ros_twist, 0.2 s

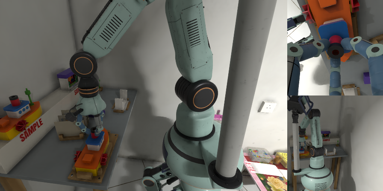R 320 117 123, -2 1 -100, 73 -68 -2, 20, tips 0 -18 146, 17 9 146, -14 9 146. Base. Camera 111 515 495, 8 -88 -46, -99 -11 5

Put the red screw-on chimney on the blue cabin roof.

twist: {linear: {x: -0.002, y: 0.002, z: 0.000}, angular: {x: 0.01, y: 0.00, z: -2.05}}
gripper: {position: 0.005}
thumb: {thumb_x: 0.000, thumb_y: 0.000, thumb_z: 0.000}
index: {index_x: 0.000, index_y: 0.000, index_z: 0.000}
middle: {middle_x: 0.000, middle_y: 0.000, middle_z: 0.000}
cmd_vel: {linear: {x: 0.000, y: 0.000}, angular: {z: 0.00}}
